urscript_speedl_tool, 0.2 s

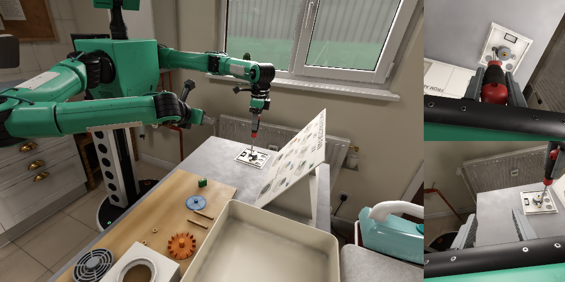R -38 291 719, 39 46 80, 90 -1 -44, 56. L 188 346 797, 0 100 0, 33 0 94, 33. Base. Camera 525, 1 47 88, 100 -3 0

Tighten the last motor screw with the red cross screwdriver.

speedl(in_tool([0.000, 0.000, 0.000, 0.00, 0.00, 0.00]), a=5) # right
rq_move(124) # right
speedl(in_tool([0.001, 0.000, -0.010, 0.00, 0.00, 0.00]), a=5) # left
rq_move(255) # left
set_base([0.000, 0.000, 0.00])
